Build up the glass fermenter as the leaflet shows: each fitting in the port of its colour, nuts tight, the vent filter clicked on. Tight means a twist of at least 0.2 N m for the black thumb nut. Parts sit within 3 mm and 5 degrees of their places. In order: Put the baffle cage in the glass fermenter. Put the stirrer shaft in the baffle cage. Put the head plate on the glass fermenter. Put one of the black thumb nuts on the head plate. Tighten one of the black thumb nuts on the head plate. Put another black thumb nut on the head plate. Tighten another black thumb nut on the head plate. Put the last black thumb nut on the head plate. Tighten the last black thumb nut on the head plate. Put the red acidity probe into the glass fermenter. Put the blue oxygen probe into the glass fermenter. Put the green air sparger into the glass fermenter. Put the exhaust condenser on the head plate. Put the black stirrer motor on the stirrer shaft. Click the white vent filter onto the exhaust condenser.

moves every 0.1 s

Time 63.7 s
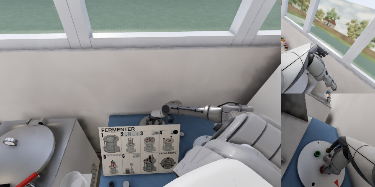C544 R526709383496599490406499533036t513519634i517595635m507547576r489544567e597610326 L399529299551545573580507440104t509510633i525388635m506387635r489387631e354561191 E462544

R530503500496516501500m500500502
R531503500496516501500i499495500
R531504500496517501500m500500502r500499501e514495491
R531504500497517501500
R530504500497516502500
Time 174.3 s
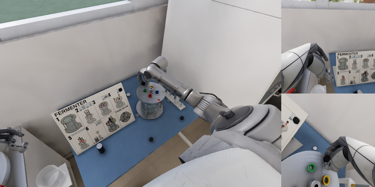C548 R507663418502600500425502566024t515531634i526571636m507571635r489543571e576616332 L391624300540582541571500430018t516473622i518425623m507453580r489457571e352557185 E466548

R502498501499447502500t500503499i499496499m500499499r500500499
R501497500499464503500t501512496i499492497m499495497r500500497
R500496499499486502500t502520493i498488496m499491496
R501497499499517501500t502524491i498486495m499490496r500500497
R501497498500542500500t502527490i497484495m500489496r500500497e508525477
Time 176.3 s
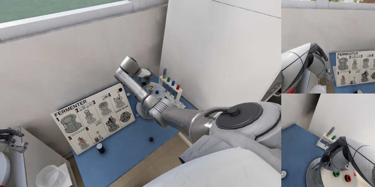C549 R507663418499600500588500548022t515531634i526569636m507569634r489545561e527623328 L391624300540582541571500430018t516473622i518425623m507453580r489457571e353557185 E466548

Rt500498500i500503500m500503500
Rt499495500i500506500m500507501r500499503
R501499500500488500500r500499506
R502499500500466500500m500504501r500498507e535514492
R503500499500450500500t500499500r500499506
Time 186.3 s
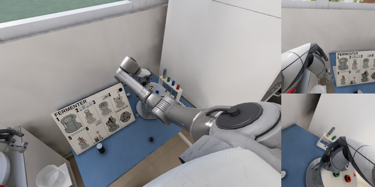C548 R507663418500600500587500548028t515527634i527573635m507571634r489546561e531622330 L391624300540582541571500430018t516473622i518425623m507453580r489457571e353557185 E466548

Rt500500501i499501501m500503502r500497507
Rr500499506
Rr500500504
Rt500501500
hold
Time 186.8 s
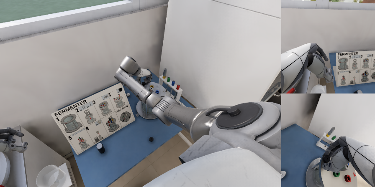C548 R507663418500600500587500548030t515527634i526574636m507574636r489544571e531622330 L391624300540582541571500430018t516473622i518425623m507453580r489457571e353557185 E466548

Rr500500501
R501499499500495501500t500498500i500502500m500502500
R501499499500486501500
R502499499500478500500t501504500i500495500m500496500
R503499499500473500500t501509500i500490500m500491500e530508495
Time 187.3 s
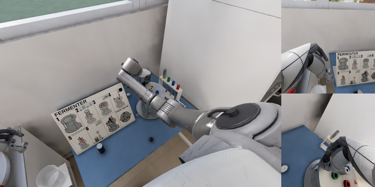C548 R507662418500600500575500566028t515528634i526572636m507573636r489544571e536624329 L392624300540582541571500430018t516473622i518425623m507453580r489457571e353557185 E466548

R502499499500476500500t502512500i500488500m500488500
R502500500500485501500t501505500i499494500m500495500
R501500500500493501500t501507498i498494498m500497498
Rt502522492i497487495m500491495r500500497
Rt503529489i497484494m499488494
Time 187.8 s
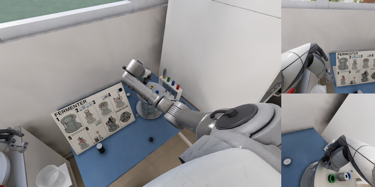C548 R507663418500600500560500580019t515532635i526568636m507567635r489544571e544626327 L391624300540582541572500430018t516473622i518425623m507453580r489457571e353557185 E466548

Rt503528489r500500497
Rt504533487i497482493m499487494r500500497
R500499499500501500500t504533486i497481493m500487494r500500497
R500499499500503500500t503529489i497483494m500489495r500500497
R500499500500509500500t503532486i497481493m500487494r500500497
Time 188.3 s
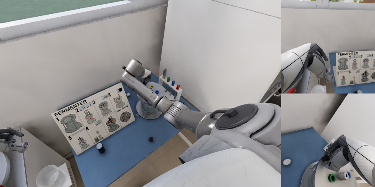C548 R507663418500600500562500579017t516533634i526568636m506566635r489544566e543626327 L391624300540582541571500430018t516473622i518425623m507453580r489457571e353557185 E466548

R500499500500518500500t504536484i496479492m500485493r500501497
R500499500500524500500t504540481i496477491m500484492r500501497
R500499500500526500500t504539481i496478491r500501497
R501499499500521500500t504539482r500501498
R501499499500513500500t504538483i496480492
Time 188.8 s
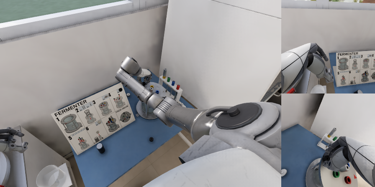C549 R507663418500600500586500551016t516534634i528565636m507568635r489545561e532623330 L391624300540582541572500430018t516473622i518425623m507453580r489457571e353557185 E466548

Rt504537483i495481492r500502499
Rt504536484i495482493
Rt503535485i495483493m498483492
Rt503534485
Rt503534486
Rt501518494i498491497m500491497
Rt500500501i501500500m501500500
Rt500499500
Ri500501500m501501500
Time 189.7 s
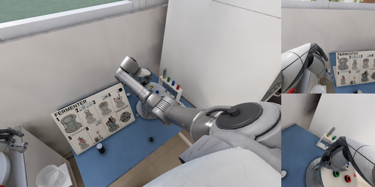C549 R507663418500600500587500549020t515531635i528567636m507569636r489547560e531622330 L391624300540582541571500430018t516473622i518425623m507453580r489457571e353557185 E466548

R501499499500501500500t500500499i499501500
Ri499501500m500501500
Rt499496499i499505499m500505499r500500501
Rt499493499i499510499m499509499r500498505
Rt499494500i498510499m499507500
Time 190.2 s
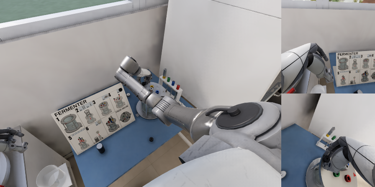C549 R507663418500600500588500548029t515528634i527572635m507574635r489546562e530622330 L391624300540582541571500430018t516473622i518425623m507453580r489457571e353557185 E466548

Rt500497500i499504500m500503500r500499506
R501493499t500500501m500499501r500499506
R501482498502499500500m500498500r500499505
R502473495506496501500t500501500r500499504
R503470490511493502500t500501500r500499502e522513489
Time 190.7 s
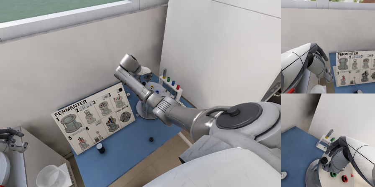C549 R507656418499600504586499550035t514525634i526576635m507576635r489544570e532623329 L392624300540582541571500430018t516473622i518425623m507453580r489457571e353557185 E466548

R505473481513490503500t500498500i500503500m500503500
R506478473513487502500
R507486464511484500500i500502500
R507495455508482498500
R508500450505482497500e542519464
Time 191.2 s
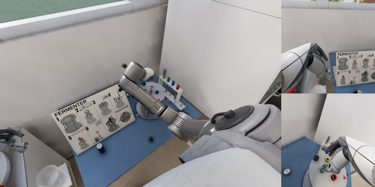C548 R508647404494597524572488568039t514523634i526579635m507579635r489543571e550634315 L391624300540582541571500430018t516473622i518425623m507453580r489457571e353557185 E466548

R508502448505482497500e544515464
R508503447505481497500e545511463
R508503447504481497500e544508462
R508505448503481496500e544503463
R508509450502481496500e545499464
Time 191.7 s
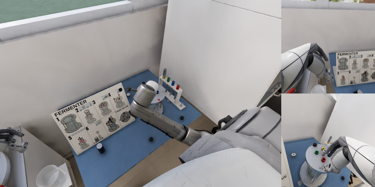C548 R512648378492595530545477586039t514523634i526579635m507579635r489543571e573640296 L391624300540582541571500430018t516473622i518425623m507453580r489457571e353557186 E466548

R507515453501480496500e545495467
R507520456499480496500e544492470
R507526460497481496500e541488474
R506531464495482495500e537486479
R505536467494482495500e533485484
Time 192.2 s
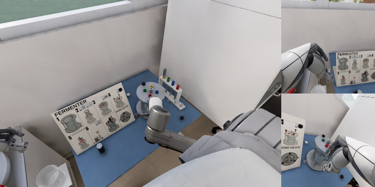C548 R514657358490596526516476596039t514523634i526579635m507579635r489543571e594635282 L391624300540582541571500430018t516473622i518425623m507453580r489457571e352557186 E466548

R504539469493482495500e529485489
R505542470492482494500e525485494
R505544472492483494500e520486498
R504547475491485494500e514490501
R503548481491488495500e506495504
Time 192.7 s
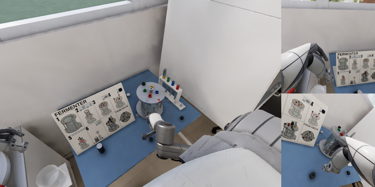C548 R516680342496599510482489598039t514523634i526579635m507579635r489543571e605629279 L391624300540582541571500430018t516473622i518425623m507453580r489457571e352557186 E466548

R502543487491492496500
R501533494493496498500
R501520498496498499500
R501508499
R501501499499500500500
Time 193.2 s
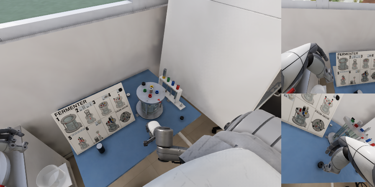C548 R516695338500600500474500597039t514523634i526579635m507579635r489543571e604629280 L391624300540582541571500430018t516473622i518425623m507453580r489457571e352557186 E466548

hold
hold
hold
R502509499
R504519498
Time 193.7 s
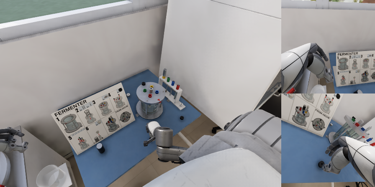C548 R517696338500600500474500597039t514523634i526579635m507579635r489543571e604629280 L391624300540582541572500430018t516473622i518425623m507453580r489457571e352557186 E466548

R505526498e496504495
R505528498501500500500e495505496
R504525498
R502519498t500503500i500499500m500498500
R501510499t501506500i500496500m500495500
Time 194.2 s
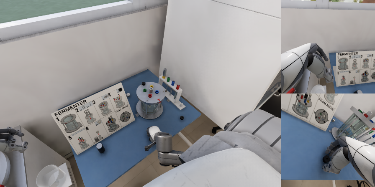C548 R518710337500600500474500597037t514524634i526578635m507578635r489543571e601632277 L391624300540582541572500430018t516473622i518425623m507453580r489457571e352557186 E466548

R501504500
Rt501505500i500496500m500495500
Rt501504500i500496500m500495500
Rt501504500i500496500m500495500
Rt501504500i500496500m500495500
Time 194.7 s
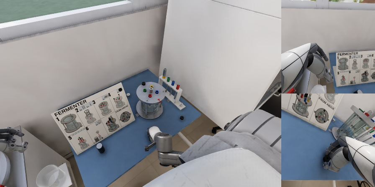C548 R518710337500600500474500597023t515531634i526571635m507570636r489543571e601632277 L391624300540582541572500430018t516473622i518425623m507453580r489457571e352557186 E466548

Rt500499500i500496500m500499500
Ri500496501
R500498499i500498500
R500488499t501510498i499498499m500495498r500500499
R501476499t502517496i499496498m500493497r500500497
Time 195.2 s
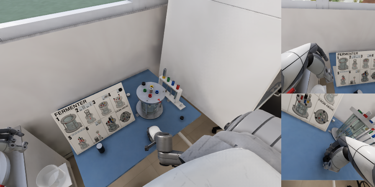C548 R518707337500600500474500597021t515532634i526569635m507569635r489543571e601632277 L391624300540582541571500430018t516473622i518425623m507453580r489457571e352557186 E466548

R501461500t501512497i499498499m500495498e512490509
R501450500t501511497i499496499m500494498r500500497e514487513
R500444501500498500500t501512497i499494499m500493498r500500497e514485517
R500442503500495500500t501514496i499493498m499492497r500500497
R499446508500489500500t501516495i499492497m499491497r500500497
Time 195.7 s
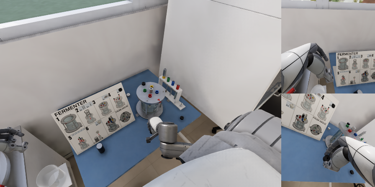C548 R518681338499600501470499595019t516533634i526569635m507569635r489543566e609625283 L391624300540582541571500430018t516473622i518425623m507453580r489457571e352557186 E466548

R499454512499484500500t501518494i499491497m499490496r500500497
R498465515499481500500t501519494r500501497
R498474515500480500500t501519494r500501497
R498480515500479500500t501519494e514462539
R498483515500479500500t501519494r500501498
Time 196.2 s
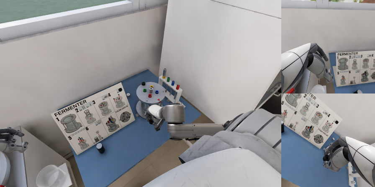C548 R517666345500600500439500579018t516534634i526569635m506568635r489544562e617609301 L391624300540582541572500430018t516473622i518425623m507453580r489457571e352557186 E466548

R499487515500480500500t501519494i498491497
R498489515500480501500t501518494r500502499
R498489516500479501500t501518494
R498489516499479501500t501519494
R498490515499479500500t501519494
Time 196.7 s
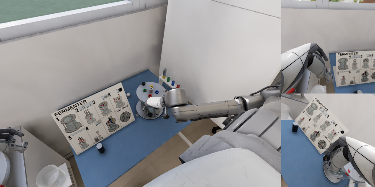C548 R515661353500600500415500552018t516534634i526569635m506568635r489546561e619590317 L391624300540582541572500430018t516473622i518425623m507453580r489457571e352557186 E466548

R498490515500480500500t501518494
R498489515500480501500t501518494
R499489515500479501500t500518494
R499489516500479500500t500518494
R498489516500480500500t500518494
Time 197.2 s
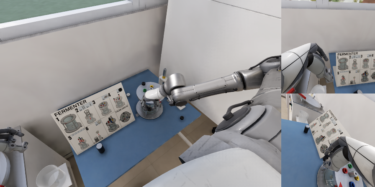C548 R514657361500600501402500518018t516534634i526569635m506568635r489546561e615570331 L391624300539582541572500430018t516473622i518425623m507453580r489457571e352557186 E466548

R498489516499480500500t500518494
R498489516499480500500t500518494
R498488516500480500500t500518494
R498489515500479500500t500518494
R498489514499479500500t500518494
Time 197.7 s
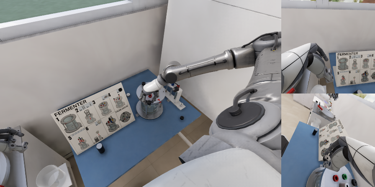C548 R514652369500600501402500483018t516534634i526569635m506568635r489546561e606556342 L391624300540582541572500430018t516473622i518425623m507453580r489457571e352557186 E466548

R497490514499479500500t500518494
R497491515500479500500t500518494
R497492515500479500500t500518494
R497494515499479500500t499518494
R497497515499480500500t499518494
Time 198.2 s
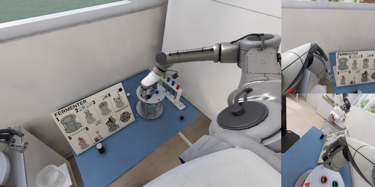C548 R512648377499600500414499448018t516534634i526569635m506568635r489546561e598560347 L391624300540582541572500430018t516473622i518425623m507453580r489457571e352557185 E466548

R497502515500480499500t499518494
R497507514500481499500t499518494
R498513509500486499500t499518494
R499516504500493499500t499518494
R501511501t499518494
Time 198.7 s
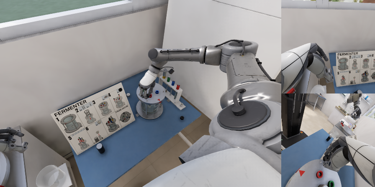C549 R511654382500600499429499430018t516534634i526569635m506568635r489546561e588568351 L391624300540582541572500430018t516473622i518425623m507453580r489457571e353557185 E466548

R501504499501499500500t499518494
Rt499518494
Rt499518494
Rt499518494
Rt498518494
Rt498518494
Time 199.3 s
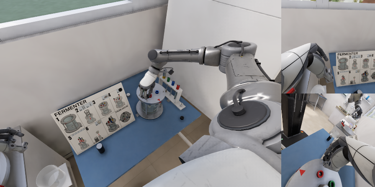C549 R511654382500600500429500429018t516534634i526569635m506568635r489546561e588569352 L391624300540582541572500430018t516473622i518425623m507453580r489457571e353557185 E466548

Rt498518494
Rt498518494
R500499499t498518494
Rt498518494
Rt498518494
Rt498518494
Rt498518494
Rt498518494e498505500
Rt498518494e501518495
R500499498t497518494e502530491
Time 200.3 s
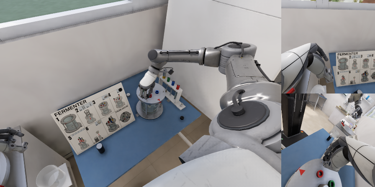C549 R511654382500600500429500429018t516534634i526569635m506568635r489546561e588571351 L391624300540582541571500430018t516473622i518425623m507453580r489457571e353557185 E466548

Rt497518494e501538488
Rt497518494e498540487
Rt497518494m501492497e495541486
Rt497518494e492541485
Rt497518494e488542485
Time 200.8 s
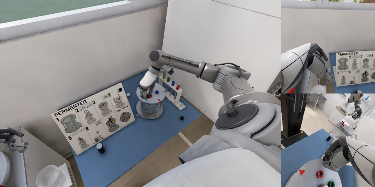C549 R511654382499600500429500429019t516534634i526569635m507568635r489546561e589591343 L391624300540582541571500430018t516473622i518425623m507453580r489457571e352557185 E466548

Rt497518494e484541484
Rt497518494e479541484
R500499499t497518494e475539484
R500500499500500499500t497518494e480526490
Rt497518494e488511497
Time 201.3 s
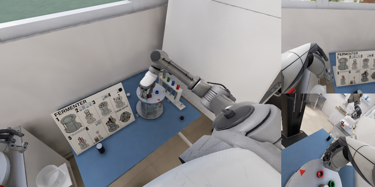C548 R511654382499600500429499429019t516534634i526569635m507568635r489546561e581610335 L391624300540582541571500430018t516473622i518425623m507453580r489457571e353557185 E466548

Rt497518494
Rt497518494
Rt497518494
R500500499t497518494
R500504499t497518494
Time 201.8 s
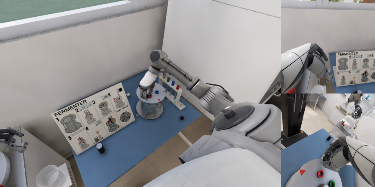C548 R511655382500600500429500429019t516534634i526569635m507568635r489546561e580610335 L391624300540582541571500430018t516473622i518425623m507453580r489457571e352557185 E466548

R501509499t497518494
R501511499t497518494
R501511499t497518494
R501510499t497518494
R500508499t497518494
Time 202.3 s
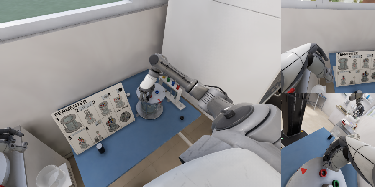C548 R511660382500600500429500429019t516534634i526569635m507568635r489546561e579612334 L391624300540582541572500430018t516473622i518425623m507453580r489457571e353557185 E466548

R500504499t497518494
Rt497518494
Rt497518494
Rt497518494m499491496
Rt498523492i498488497m499489495
R500501499t500535485i497482494m499483492
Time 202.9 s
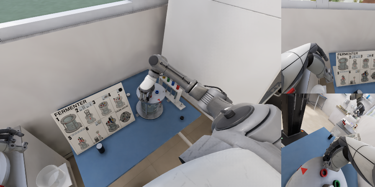C548 R511661382500600500429500429018t516534634i526569635m507568635r489546561e579612334 L391624300540582541571500430018t516473622i518425623m507453580r489457571e353557185 E466548

R500502499t500526490i498487496m499487495
Rt500508498i499496499m500497499
Rt500499500i500501499m500501500
Rt500499500i500501500m500502501
Rt500499500i500501500m500502500
Rt500499500i500501500m500502500
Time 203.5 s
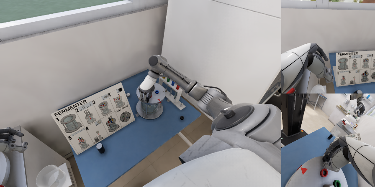C548 R511662382500600500429500429022t515532634i526571635m507569635r489546561e578612334 L391624300540582541572500430018t516473622i518425623m507453580r489457571e353557185 E466548

Rt500497500i500503500m500504500
Rt499494500i499506500m500506500r500499503
Rt499495500r500499506
Ri499502500r500499506
R501499498t501504500i500498500m500497500r500498508
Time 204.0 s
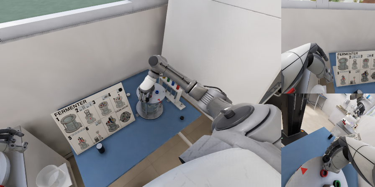C548 R511662382500600500429500429033t515527634i525577635m507575635r489545566e578612334 L391624300540582541571500430018t516473622i518425623m507453580r489457571e353557185 E466548

R502499498t501505500i500496500m500496500
R502500497i500496500m500496500
Rt501504500i500496500m500495500
Rt500499500i500496500
Ri500496500
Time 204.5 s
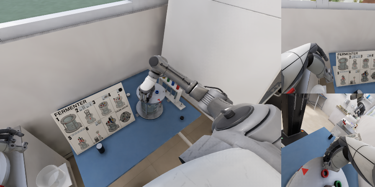C548 R511662381500600500429500429023t515531634i525571635m507570635r490544571e579613333 L391624300540582541571500430018t516473622i518425623m507453580r489457571e352557185 E466548

R500499499500505500500t501509497i500497499m500497498r500500499
R501499499500524500500t502524492i499491497m499490495r500500497
R501499499501544500500t504535486i498486495m499485493
R502499498501555500500t503532487r500500497e522527456
R501498497501557501500t503531488i497485495r500500497
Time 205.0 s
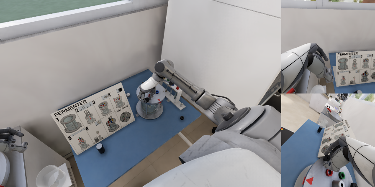C549 R512662381501600500404501473017t516534633i526569635m506567634r490544568e586619322 L391624300540582541571500430018t516473622i518425623m507453580r489457571e352557185 E466548

R500499497501557501500t503529488r500500497e504533451
R500499498501557501500t502526490i498486495m500487495r500500497
R499499498501557500500t501523492i498488496m500489496r500501497e474538451
R499499498501557500500t501520493i498490497m500491497r500501497
R499499498501557500500t500518494i498492497m500492497r500501497
